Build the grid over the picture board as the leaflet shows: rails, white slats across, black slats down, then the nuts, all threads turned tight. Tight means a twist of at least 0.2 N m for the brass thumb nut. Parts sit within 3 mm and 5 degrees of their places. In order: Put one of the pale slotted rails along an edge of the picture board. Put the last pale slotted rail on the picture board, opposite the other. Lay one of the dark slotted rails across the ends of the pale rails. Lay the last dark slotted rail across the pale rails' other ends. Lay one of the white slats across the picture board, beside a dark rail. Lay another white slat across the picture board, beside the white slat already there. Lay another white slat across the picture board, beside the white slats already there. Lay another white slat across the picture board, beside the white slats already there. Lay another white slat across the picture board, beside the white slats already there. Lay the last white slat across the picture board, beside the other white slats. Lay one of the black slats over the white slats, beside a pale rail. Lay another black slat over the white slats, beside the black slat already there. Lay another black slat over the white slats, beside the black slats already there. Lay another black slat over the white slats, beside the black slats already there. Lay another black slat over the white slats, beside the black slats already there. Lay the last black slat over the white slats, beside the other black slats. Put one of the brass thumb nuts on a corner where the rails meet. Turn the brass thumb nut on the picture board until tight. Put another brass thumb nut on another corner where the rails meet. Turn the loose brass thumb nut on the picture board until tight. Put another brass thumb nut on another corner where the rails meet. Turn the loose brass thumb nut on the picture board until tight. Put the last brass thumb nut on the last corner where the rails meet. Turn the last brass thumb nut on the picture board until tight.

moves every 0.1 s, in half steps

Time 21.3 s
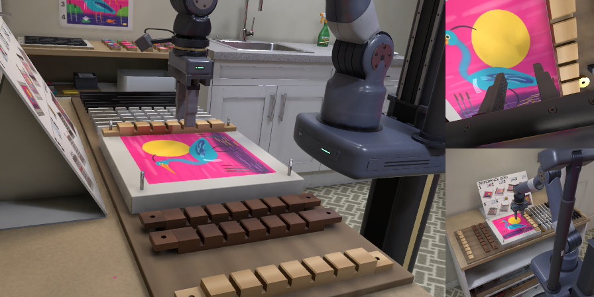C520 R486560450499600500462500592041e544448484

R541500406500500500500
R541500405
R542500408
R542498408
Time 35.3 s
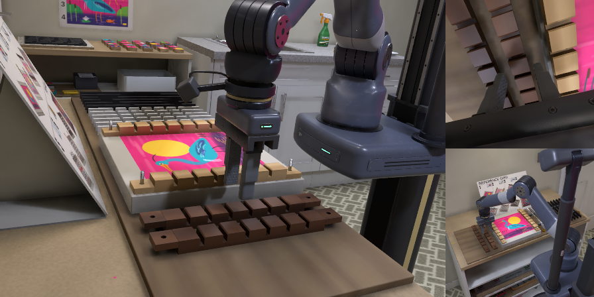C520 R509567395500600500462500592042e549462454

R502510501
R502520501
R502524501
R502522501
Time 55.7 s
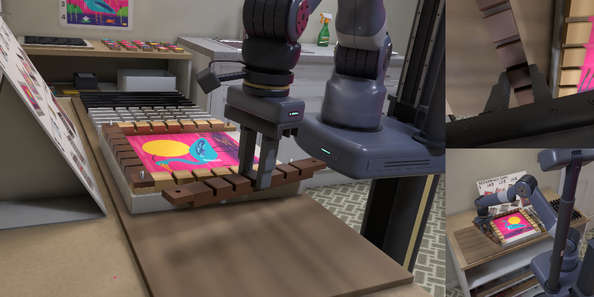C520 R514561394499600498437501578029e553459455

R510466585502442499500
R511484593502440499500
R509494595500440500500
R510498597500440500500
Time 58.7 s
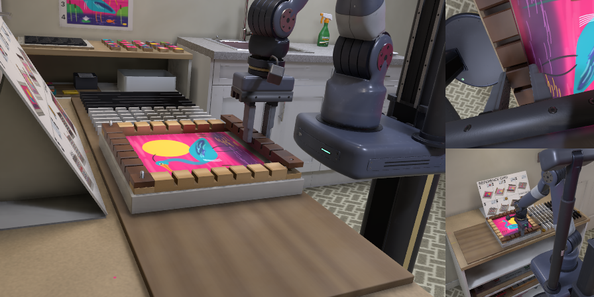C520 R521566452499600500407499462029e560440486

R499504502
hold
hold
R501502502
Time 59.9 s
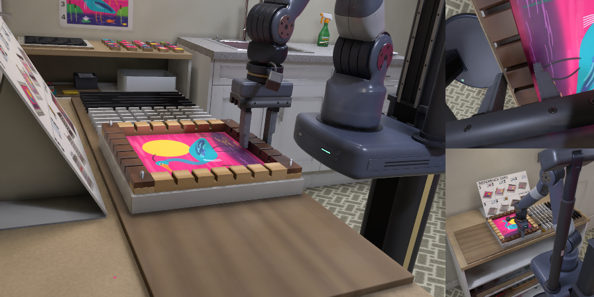C520 R520569452500600499407499462041e558441485

hold
R497486505
R492460509500502500500
R477452519500516500475
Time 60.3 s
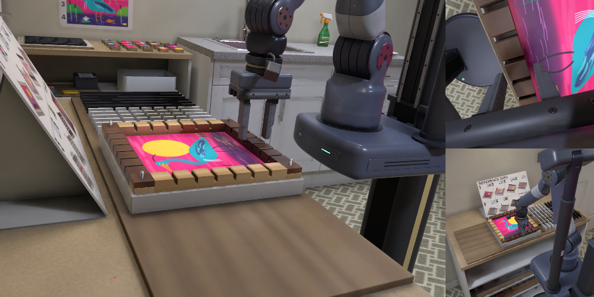C520 R519563453499600499406499465041e560440487

R456466534500540500500
R440484543500558500500
R435492546500562500500
R435498546500562500500
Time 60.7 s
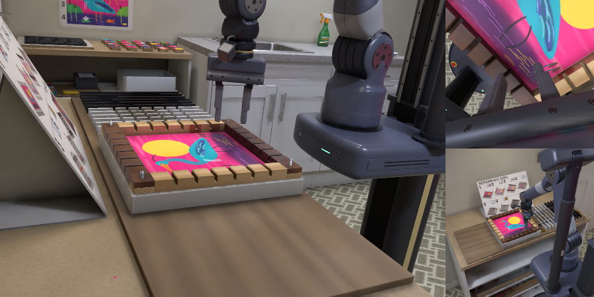C520 R506560463500600499400500507039e558440492

R436500546502562499500
R435500546502562501500
R433500549501562502500
R437500548500560500500
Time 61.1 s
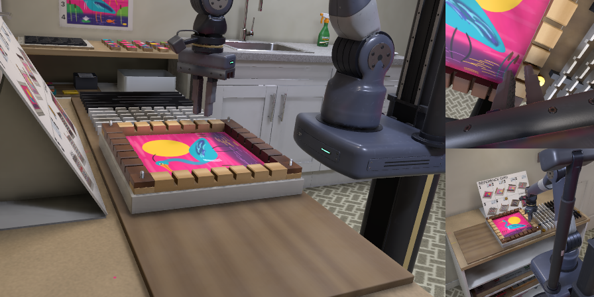C520 R491560473500600499414500552016e550442494

R435500546500562500500
R435502546501562502500
R438508545502560501500
R445514541502554499500
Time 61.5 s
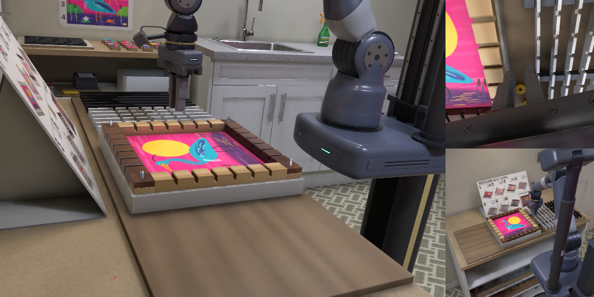C520 R477562483500600500447500585016e541447498

R455520532500542500500
R467522522501526502500
R483524513501510502500
R493518506
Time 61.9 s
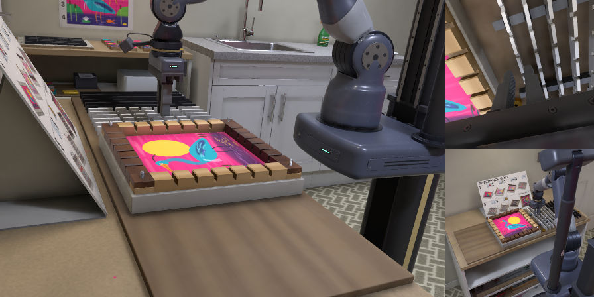C520 R471567487500600500462500592016e533451499

R499508502
hold
hold
R502506501
R501514502
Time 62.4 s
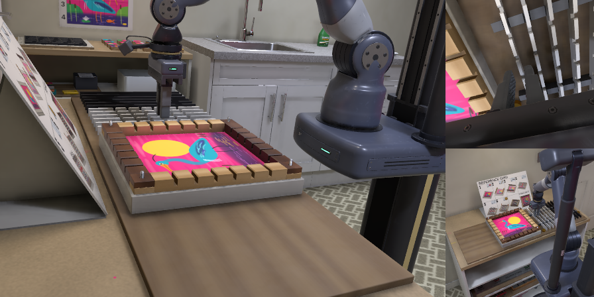C520 R470568488500600500462500592016e532452499

R501516502
R502516501
R502524501
R501530502499502502500
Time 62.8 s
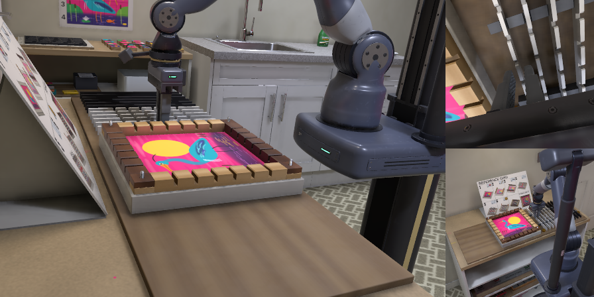C520 R470573488500600500461500592016e530454498

R501520502
R502508499500500500500
hold
hold
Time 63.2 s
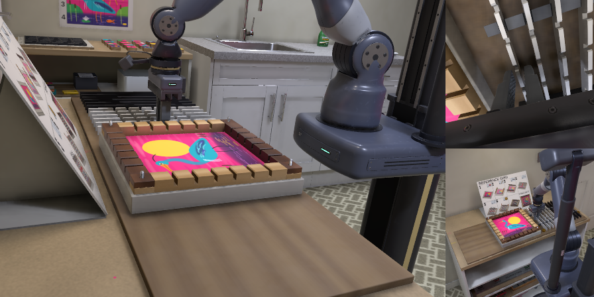C520 R470576488499600500462500593016e528455498

R501498502500500500484
hold
hold
hold
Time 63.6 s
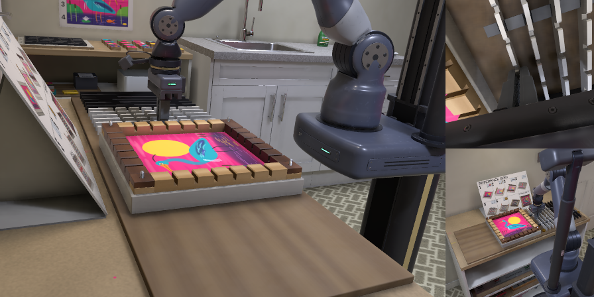C520 R470576488499600500462500593004e528455498

hold
hold
R502474501
R501448498500498500500
R502432487500486500500
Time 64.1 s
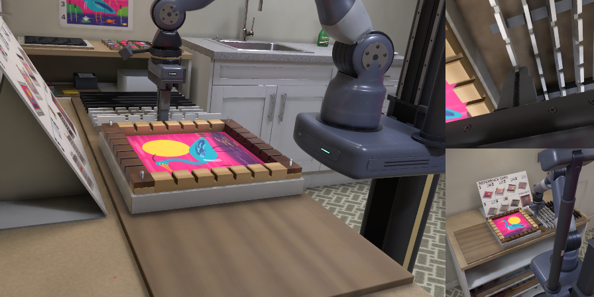C520 R470568487499600500460500592004e531453499

R503428474500470500500
R502442458500456500500
R502462443500448500500
R502482435500444500500
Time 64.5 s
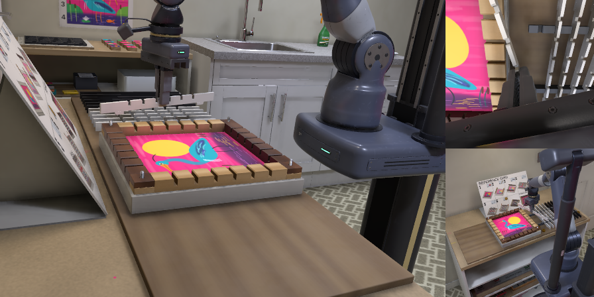C520 R471557476499600500431499572004e537449496

R501492433500444500500
R503498432499444498500
R503498432499442498500
R502498430498442501500
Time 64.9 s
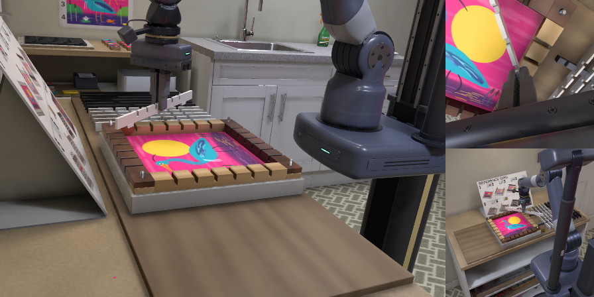C520 R471557461500600500406500535004e537451489

R503500432498444501500
R503500432500444500500
R502500430500442500500
R502502435500446500500
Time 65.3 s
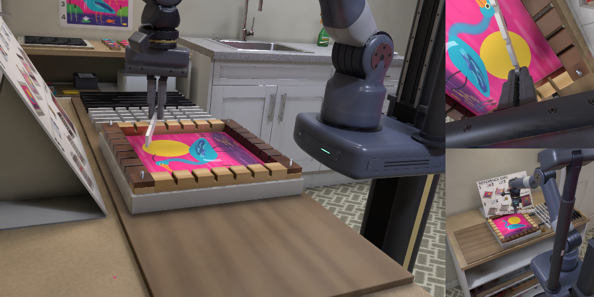C520 R471557445500600500400500492004e535454481

R502502437498448501500
R503506447498456501500
R501508460500468500500
R500510473500482500500
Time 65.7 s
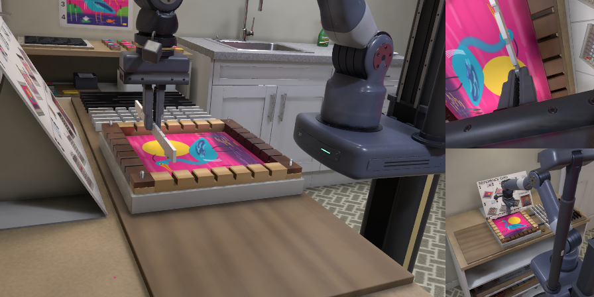C520 R471559434500600500407500463004e534458475

R503512482
R502506493
hold
hold
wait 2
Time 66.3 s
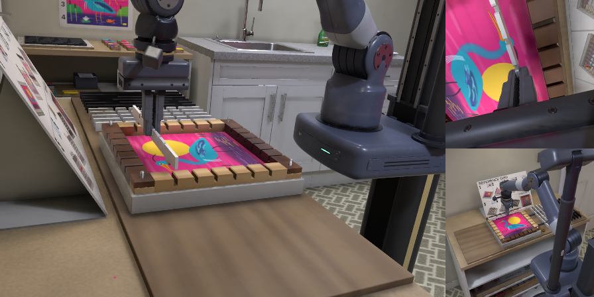C520 R471560432500600500407500462004e533460473

R501502502500498500500
R500506500
R500514500498500501500
R502522501
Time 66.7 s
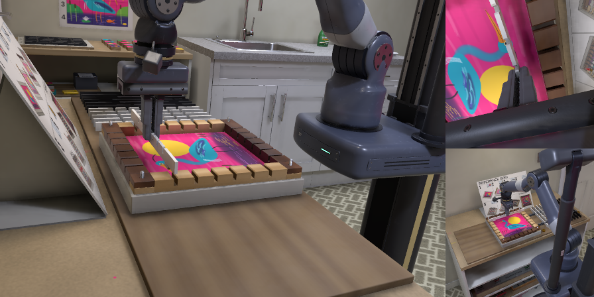C520 R471563432500600500408499462004e532460473

R503526503
R501524502
R501514502
hold
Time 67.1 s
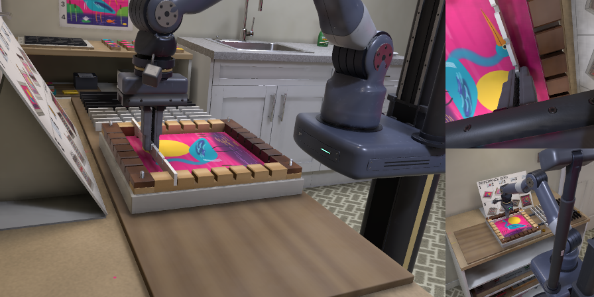C520 R471567432499600499408499462004e531462472

hold
R502500501500500500512
hold
hold
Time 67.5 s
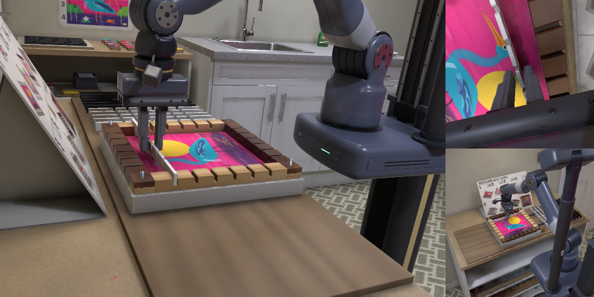C520 R471568432500600500408499462016e531462472

hold
R502486506
R501464510
R500458529500512500500
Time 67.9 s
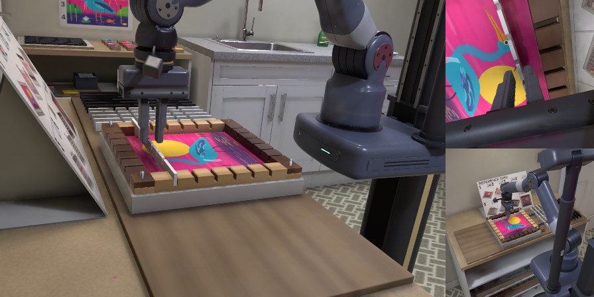C520 R471563433499600499407499463016e532461473

R497470555500532500500
R496486570500548500500
R497494574500556500500
R497496574500556500500
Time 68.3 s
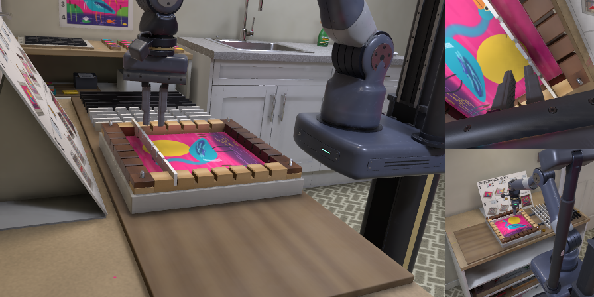C520 R470560448500600499400500499016e534456481

R497498576500556500500
R499498573500556500500
R497500574502556499500
R497498574502556499500
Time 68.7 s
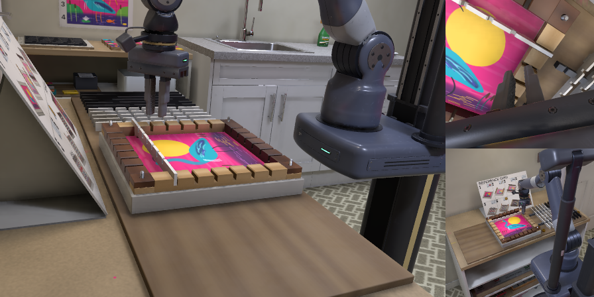C520 R469560463500600500407500536016e534452488

R497500574500556500500
R497500574500556500500
R497500574500556500500
R498504570500552500500
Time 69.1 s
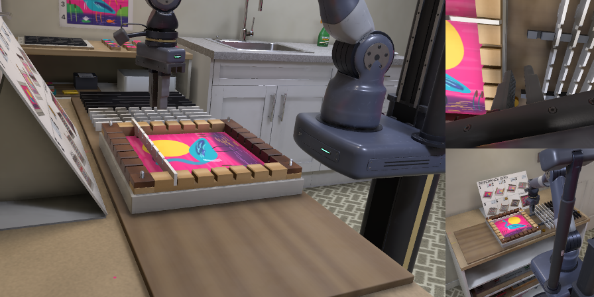C520 R469561481500600499434500576016e535451496

R497510568502552499500
R497514561502544499500
R500520548500532500500
R499522534500520500500
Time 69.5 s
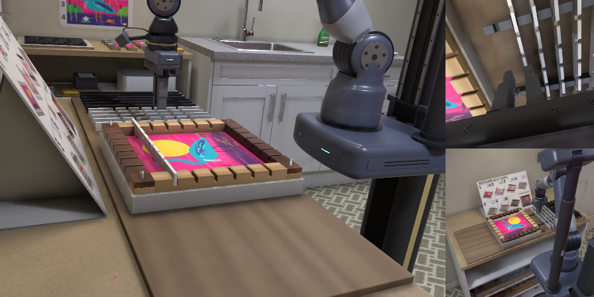C520 R468565493500600499460501592016e533451501

R499522519
R500516508501502502500
hold
R502500501
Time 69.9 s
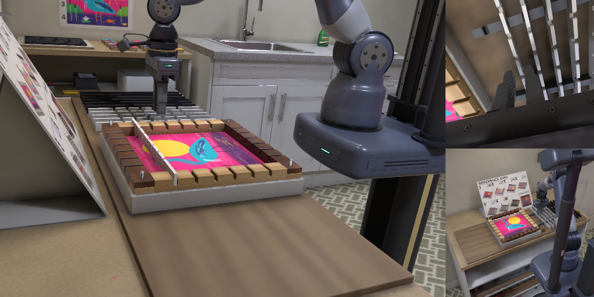C520 R468567494500600500462500593016e531452502

hold
hold
R502506499
R502514499
R500518500
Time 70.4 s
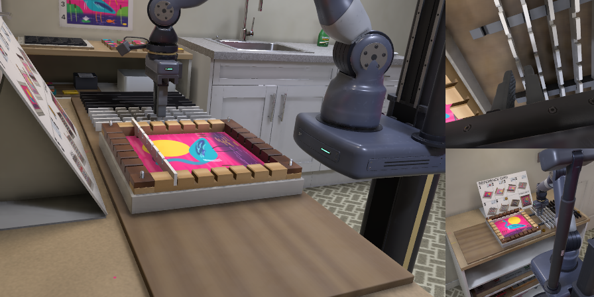C520 R468570494500600500462500592016e530453502

R501518502
R501524502
R502528501
R502520499
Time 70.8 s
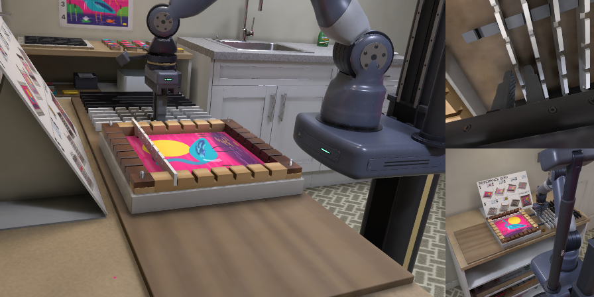C520 R468575494500600500462500592016e527455502

R500508500
hold
hold
R502498501500500500484
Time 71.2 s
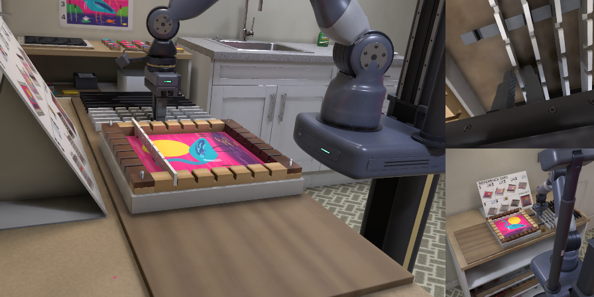C520 R468576494500600500462500592016e527456502

hold
hold
hold
hold
hold
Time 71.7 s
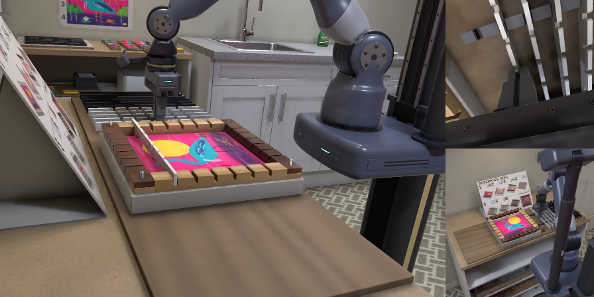C520 R468576494500600500462500592004e527456502

R500474500
R501446498500498500500
R506430486500486500500
R508428471500470500500
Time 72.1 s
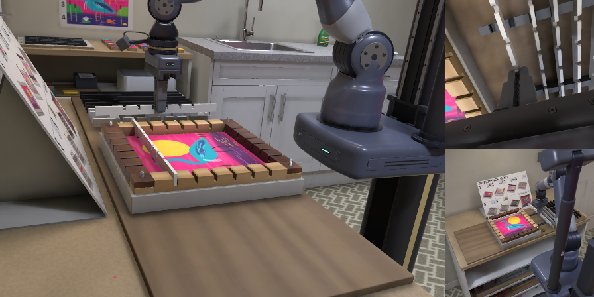C520 R468566493499600500458500591004e532452502

R511442453500456500500
R513462440500448500500
R515480431500444500500
R514494427500442500500
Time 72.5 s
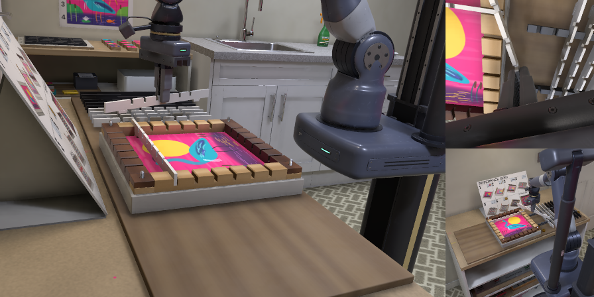C520 R470557480499600500427499568004e538448497

R516498426499442498500
R518498426499442498500
R516498428498444501500
R514500427498444501500
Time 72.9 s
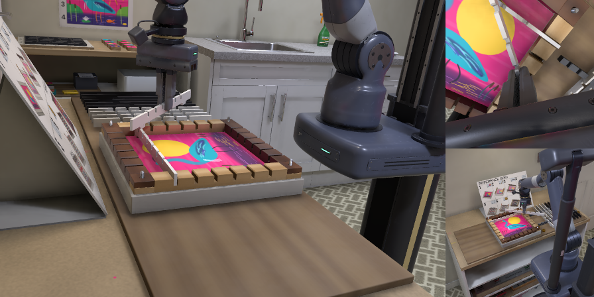C520 R474557461499600500403500525004e539449490

R514500427500444500500
R516500426500442500500
R517502430499444498500
R514504435499448498500
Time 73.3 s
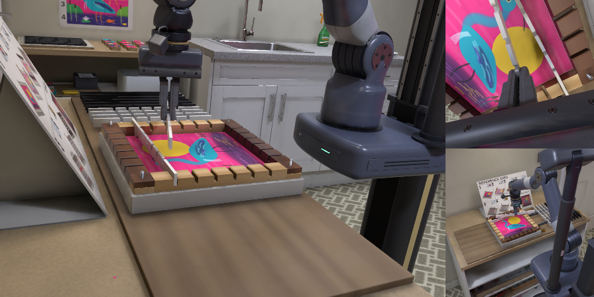C520 R477558445500600501402500482004e539452482

R513506444498456501500
R510508455498466501500
R505510469498482501500
R505512482500494500500
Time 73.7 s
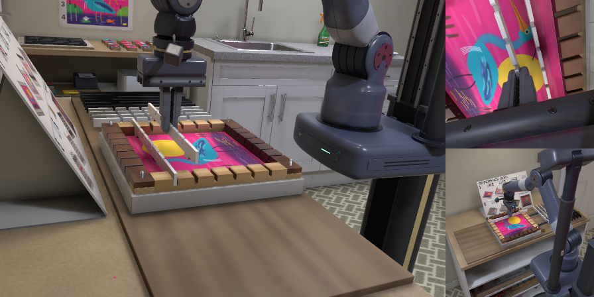C520 R479560436500600500408500462004e538454476

R504508493
hold
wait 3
R501500502
R501506502498500501500
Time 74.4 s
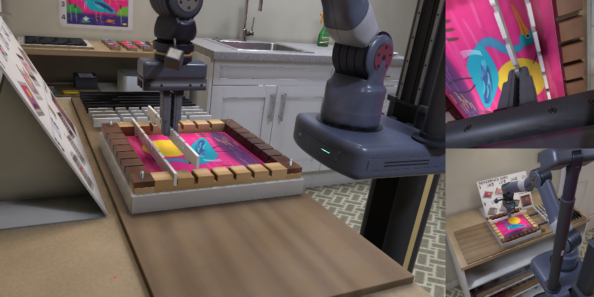C520 R479561435500600500408500462004e538455475

R501514502
R501520504
R503524503
R502526501
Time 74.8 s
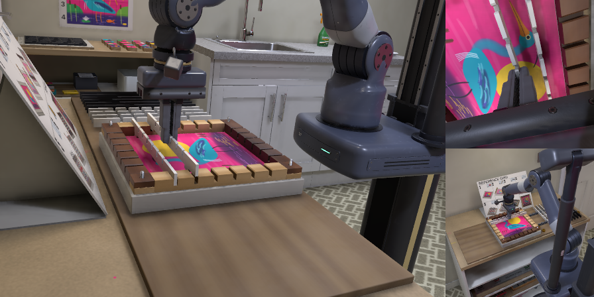C520 R479565435500600499408500462004e536457474

R501516502
hold
hold
hold
R502500501500500500512
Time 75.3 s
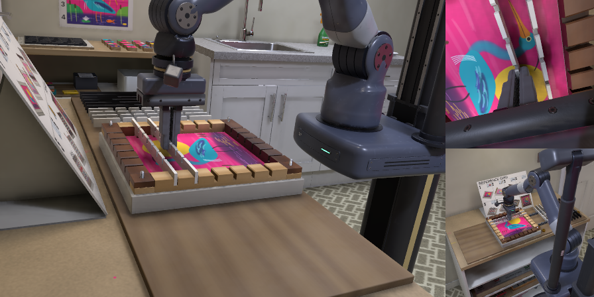C520 R479567435500600500408500462004e535458474

hold
hold
R501498502
R500484506500502500500
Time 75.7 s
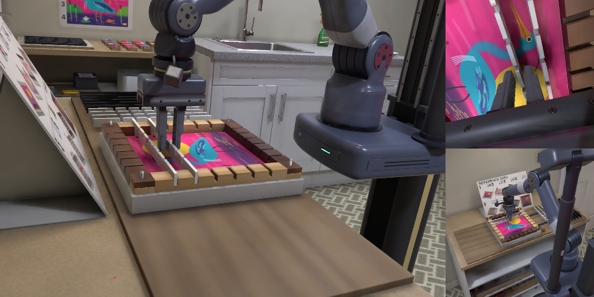C520 R479568435500600500408500462016e535458474

R497464518500506500500
R492458538500520500500
R488472564500542500500
R485486582500556500500
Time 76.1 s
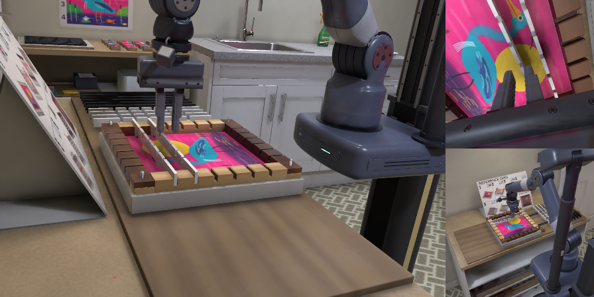C520 R478561441500600500404500473016e537454479

R484496588500560500500
R482498589500562500500
R484498586500562500500
R484498586500562500500
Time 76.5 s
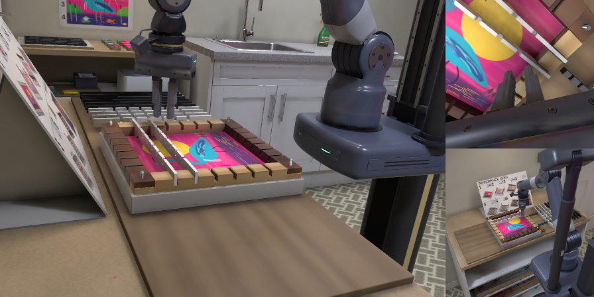C520 R473560463500600499403500526016e537451489

R484498586502560499500
R482500587502560499500
R481500585502560501500
R483502584502560501500
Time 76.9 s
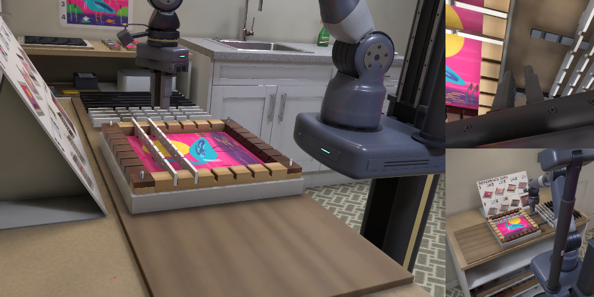C520 R469560482500600500425500567016e535450497

R485508584500560500500
R487514575500552500500
R488520560500542500500
R492524542502526499500
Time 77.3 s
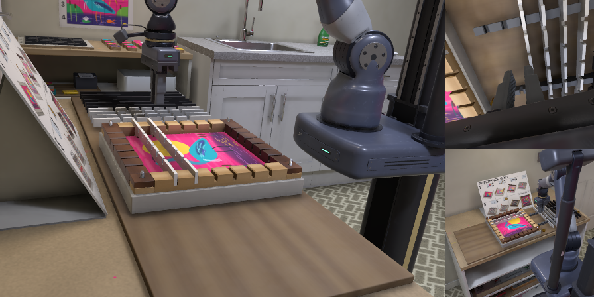C520 R466563498500600499458501591016e532452504

R495524525502510501500
R499518511
R501508504500500500500
hold
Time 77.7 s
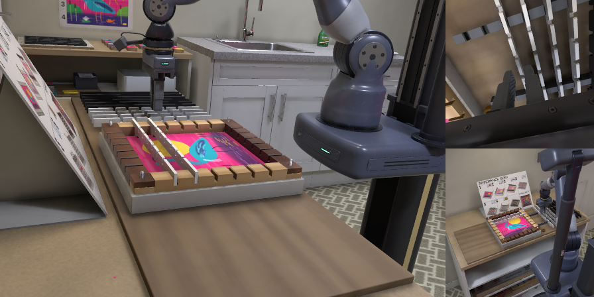C520 R465568501500600500462500592016e529453505

hold
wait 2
R502506499
R502514499
R500518500499500502500
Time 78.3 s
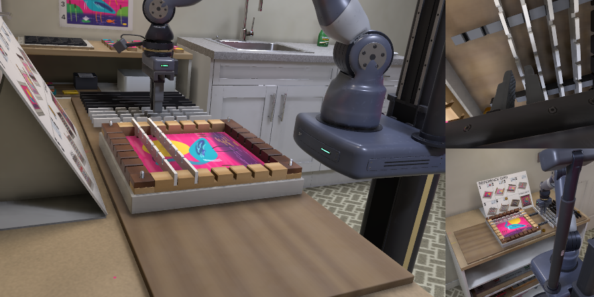C520 R465569501500600500462500592016e529454505

R500518500
R502524501
R502530501
R501522502
